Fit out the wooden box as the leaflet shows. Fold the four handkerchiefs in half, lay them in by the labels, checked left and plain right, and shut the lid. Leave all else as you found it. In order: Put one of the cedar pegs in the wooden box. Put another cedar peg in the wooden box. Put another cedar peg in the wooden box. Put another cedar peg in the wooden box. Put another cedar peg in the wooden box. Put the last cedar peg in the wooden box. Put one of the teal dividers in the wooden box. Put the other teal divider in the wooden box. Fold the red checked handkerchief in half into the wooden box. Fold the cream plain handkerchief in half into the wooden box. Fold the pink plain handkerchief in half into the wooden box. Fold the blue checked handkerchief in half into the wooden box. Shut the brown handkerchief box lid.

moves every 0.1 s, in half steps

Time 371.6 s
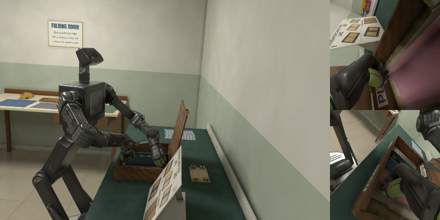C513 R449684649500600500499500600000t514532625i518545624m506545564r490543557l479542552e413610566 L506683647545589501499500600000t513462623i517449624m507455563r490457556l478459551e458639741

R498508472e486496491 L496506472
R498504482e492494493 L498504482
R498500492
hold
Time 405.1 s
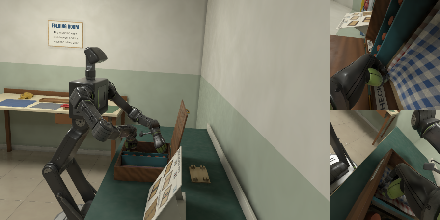C513 R449686704500600500498500600000t515529624i518543623m506545563r490543556l478542551e424619613 L508685703547588501498500600000t516459623i516444624m506455563r490457556l478458551e448642791

R498500502t501508499i499505501m500499505r500498503l500500503 L498500502t500501500i500501500m500502503r499500503l501502502
Rt501502500i498517503m500499509r500498506l501498506 Lt499509501i499494501m500502509r500502508l501503505
R496500504t500499500i497520502m500501507r500498508l501498507 L498500504t499512502i499491502m500501506r500501506l501502508
Rt500497500i497517501m500500506l500499503 Lm500500504
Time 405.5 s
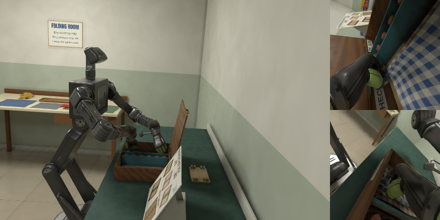C513 R449686704500600500498500600007t515531624i516560625m506545571r490540563l479540557e425619613 L508685704547588501498500600006t515468624i516438625m507457570r490459563l479461557e448642792

R498496504i499508500m500499504r500500504l500500502 L498496504m500500502r500500502
R498488504t500499500l500500501 L498488502m500500502r500500502
R498480504l501499502 L498478502m500500502
R498470502 L498468502m500500502r500501501
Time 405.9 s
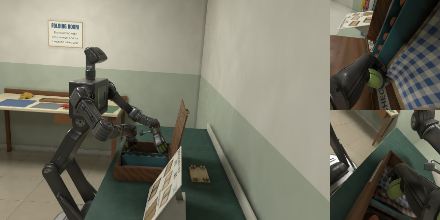C513 R449683705500600500498500600010t515529624i515564625m506543575r490540566l479539559e425618613 L508682704547588501498500600010t515471625i515435626m507457572r490459565l479461559e448641792

R498460502 L498462502m500500502r500501501
R498450502 L498452502
R498444502 L498442504m499499501
R499442506 L499440506
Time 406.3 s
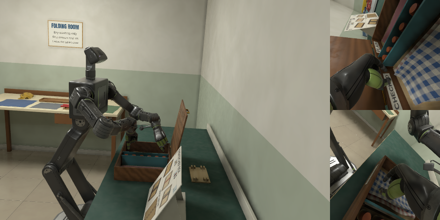C513 R449673705500600500498500600010t515529624i515564625m506543575r490540566l479539559e426614612 L508672705547588501498500600011t515471625i515435626m506457574r490460566l479461559e451638793

R497442510 L499440510
R496442517 L498442516
R499444522 L499446522
R497454529e528478517 L497454527
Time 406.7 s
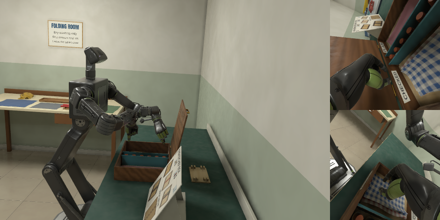C513 R449661709500600500498500600010t515529624i515564625m506543575r490540566l479539559e429610613 L508660708547588501498500600011t515471625i515435626m506456574r490460566l479461559e453634796

R497464529 L497464527
R498480518 L498478518
hold
hold
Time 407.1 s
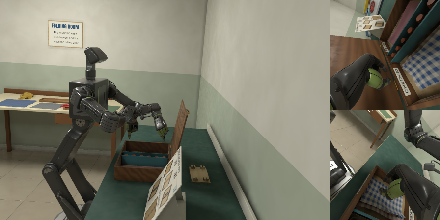C513 R449658712500600500498500600010t515529624i515564625m506543575r490540566l479539559e433607615 L508656711547588501498500600011t515471625i515435626m506456574r490460566l479461559e454632799

hold
hold
hold
L498498500
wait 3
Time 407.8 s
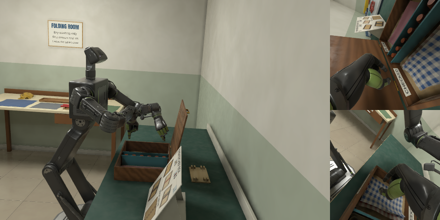C513 R449658712500600500498500600010t515529624i515564625m506543575r490540566l479539559e433607615 L508657711547588501498500600011t515471625i515435626m506456574r490460566l479461559e454632799

L498498500 B493506500
B481515500
B469525499
B461532499
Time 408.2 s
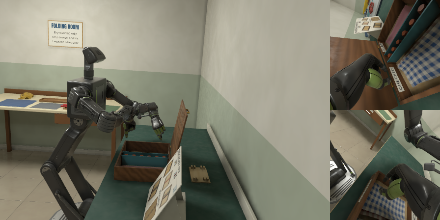C513 R441658719500600500498500600010t515529624i515564625m506543575r490540566l479539559e427607622 L500657718547588501498500600011t515471625i515435626m506456574r490460566l479461559e447632806

B458534499
B461532500
B468526500
B480517499
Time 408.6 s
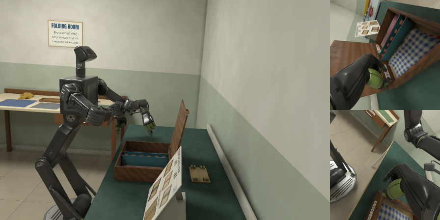C513 R426657736500600499498501600010t515529624i515564625m506543575r490540566l479539559e411607637 L484656735547588500498501600011t515471625i515435626m506456574r490460566l479461559e433632821

B492506499
hold
hold
hold
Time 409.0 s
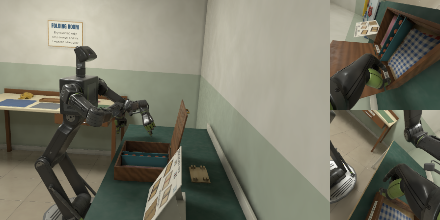C513 R427658734500600500499500600010t515529624i515564625m506543575r490540566l479539559e409607638 L485657733547588501499500600011t515471625i515435626m506456574r490460566l479461559e431632822

hold
hold
hold
hold
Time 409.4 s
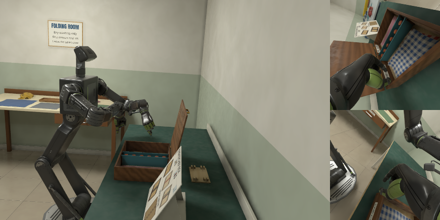C513 R426658735500600500499500600010t515529624i515564625m506543575r490540566l479539559e409607639 L484656735547588501498500600011t515471625i515435626m506456574r490460566l479461559e431632823

hold
hold
R499492492500504500500t500492500i500508500 L505490505495496505500t500506500i499494500
R498486486500508500500t500486500i500514500 L510480513487490512500t500510500i499490500
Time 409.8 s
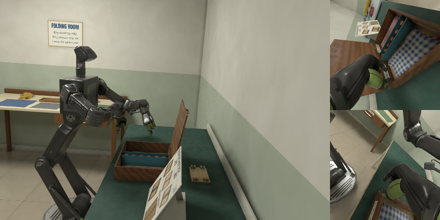C513 R426657734500600500501500600016t515525624i515568625m506543575r490540566l479539559e409607638 L485656735545589499496503600015t515474625i515432626m506456574r490460566l479461559e431632823

R499482478500510500500 L517472520482486516500
R501480474500512500500 L523468521478484521500
R505476471500514500500 L525466523477482523500
R505476471500514500500 L525464521477482523500
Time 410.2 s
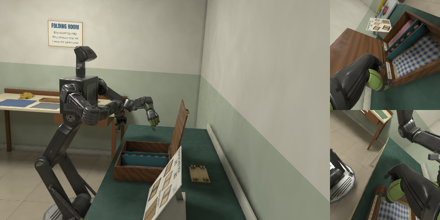C513 R427653728500600500510500600031t515515624i515578625m506543575r490540566l479539559e404604633 L490649739531594489482517597025t515481625i515425626m506456574r490460566l479461559e431631825

R502478469500514500500 L525466521476482521500
R502478469500514500500 L523466523476482521500
R503476471500514500500 L523466523476482521500
R503476471500514500500 L523466523479482523500
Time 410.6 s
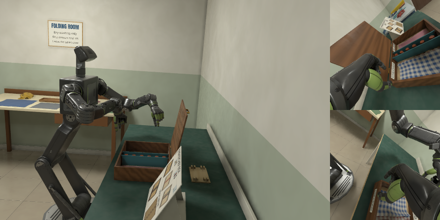C513 R428648721500600500521500598031t515515624i515578625m506543575r490540566l479539559e398601628 L495642743518595475466530589026t515481625i515425626m506456574r490460566l479461559e431630827

R503476471498514500500 L523468523479482523500
R503476471498514500500 L523468523476482521500
R503478471500514500500 L523468523476482521500
R503478471500514500500 L523468523477482523500
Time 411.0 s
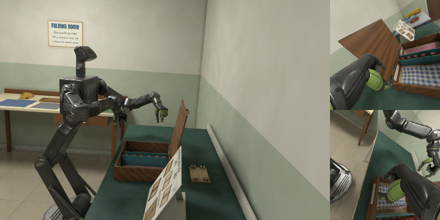C513 R429643715500600500531500595031t515515624i515578625m506543575r490540566l479539559e392598624 L500636747506592460449537578026t515481625i515425626m506456574r490460566l479461559e431630828

R503476471500514500500 L523468523477482523500
R503476471500514500500 L523468521478482521500
R504478469500514500500 L523468521478480521500
R505476471500514500500 L522468519476480521500
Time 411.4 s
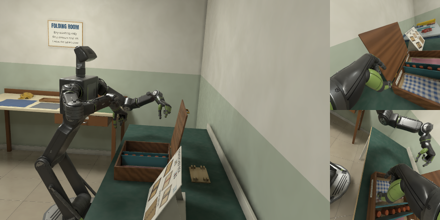C513 R430639708500600500541500591031t515515624i515578625m506543575r490540566l479539559e386595620 L505629751498584446433539563026t515481625i515425626m506456574r490460566l479461559e431629828

R503476471500514500500 L524468513476482521500
R503478471500514500500 L527466509476482521500
R503478471500514500500 L529464503477482523500
R503476471500514500500 L530464500477482523500
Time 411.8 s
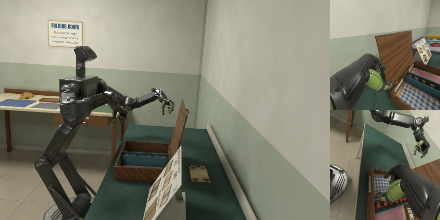C513 R431634702500600500550500586031t515515624i515578625m506543575r490540566l479539559e380593618 L511622752493572431419536546026t515481625i515425626m506456574r490460566l479461559e433628826

R502476469500514500500 L530466498478482521500
R502476469500514500500 L530466498478482521500
R503476471498514500500 L528464497476482521500
R503478473498514500500 L528466497476482521500
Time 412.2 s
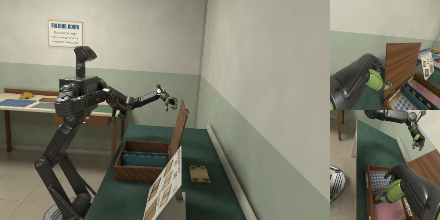C513 R433629695500600500559500581031t515515624i515578625m506543575r490540566l479539559e374590616 L518614751493558419409529529026t515481625i515425626m506456574r490460566l479461559e435626822

R503478471500514500500 L530466498477482523500
R503476471500514500500 L530466496477482523500
R505476471500514500500 L530466496478480521500
R505476471500514498500 L528464499478480521500
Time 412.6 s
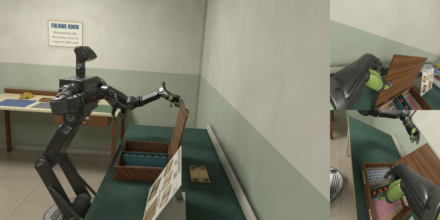C513 R434625689500600500567500574031t515515624i515578625m506543575r490540566l479539559e369589615 L525606750496542409402517512026t515481625i515425626m506456574r490460566l479461559e437624819

R503476471500514500500 L528464499476482521500
R501478474500512500500 L526466497476482521500
R502482480500510500500 L522474497482486516500
R500486486500508500500 L514482498487490512500
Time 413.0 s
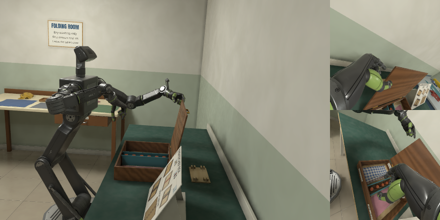C513 R435621683500600501573500568031t515515624i515578625m506543575r490540566l479539559e364588614 L531600748502527404400503499026t515481625i515425626m506456574r490460566l479461559e439621815

R499492494 L506490501
hold
L496496502500500500500
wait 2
R498498502
hold
L497498504
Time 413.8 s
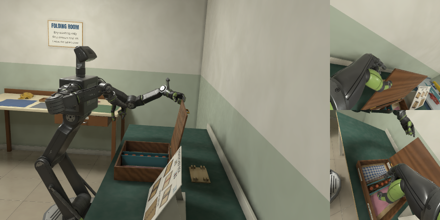C513 R435620682500600500574500567031t515515624i515578625m506543575r490540566l479539559e364587614 L531599748503526403400502498026t515481625i515425626m506456574r490460566l479461559e439621815

R498498504 L497498506
hold
hold
hold
L499502494t500492500i500507500
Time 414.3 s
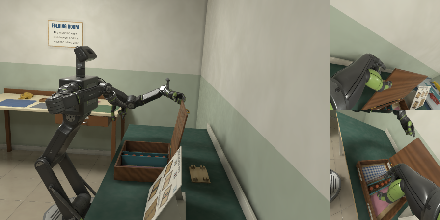C513 R435620683500600500574500567031t515515624i515578625m506543575r490540566l479539559e364587614 L531599749503526403400502497025t515481625i515425626m506456574r490460566l479461559e439621815

L502506484
L501508474i500507499
L500508468t501495499i501506499
L502510466t501488497i502513497m500500498r500500498l500500498
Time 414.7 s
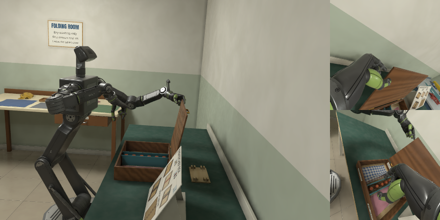C513 R435620683500600500574500567031t515515624i515578625m506543575r490540566l479539559e364587614 L532601742503526403400502498012t515472624i516434625m506456574r490460565l479461559e440621812

L502508466500500498500t500495499i500504499m501500500r500500501l501500500
L500508466t501490497i501509497m500500498r500500498l500500498
L498508466t499506501i498495501m500500502r500500501l500500501
L497506474i499494502r500500501
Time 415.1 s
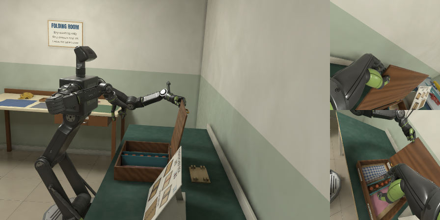C513 R435620683500600500574500567031t515515624i515578625m506543575r490540566l479539559e364587614 L533604735503526403400503498005t515467623i516438624m506456573r490460565l479461559e440621807

L496502482m500500502
L497500494t500503501i500498501
hold
L498498504
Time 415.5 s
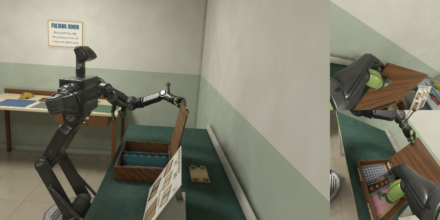C513 R435620683500600500574500567031t515515624i515578625m506543575r490540566l479539559e364587614 L533604733503526403400503498012t515472624i515434626m506456574r490460566l479461559e440621805

hold
L496496502
L488496501500502498500
L480496502500502496500
L476494503499502494500
